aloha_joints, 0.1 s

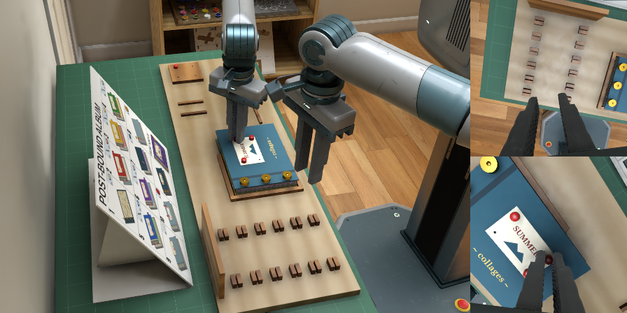R joints 77 22 -87 95 -102 89 33, 604 -59 68, 0 0 -100, 64 -76 0, 11. L joints 99 49 -91 106 -83 94 -107, 584 273 245, 0 0 -100, 25 -97 0, 29. Torso joints 753. Base. Camera 959 926 924, -25 -71 -66, -95 31 3
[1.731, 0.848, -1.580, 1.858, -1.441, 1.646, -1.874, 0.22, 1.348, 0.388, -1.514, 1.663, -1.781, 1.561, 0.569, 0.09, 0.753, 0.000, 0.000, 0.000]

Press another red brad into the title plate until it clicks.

[1.731, 0.847, -1.580, 1.855, -1.440, 1.647, -1.875, 0.22, 1.339, 0.386, -1.520, 1.654, -1.790, 1.550, 0.564, 0.00, 0.752, 0.000, 0.000, 0.000]
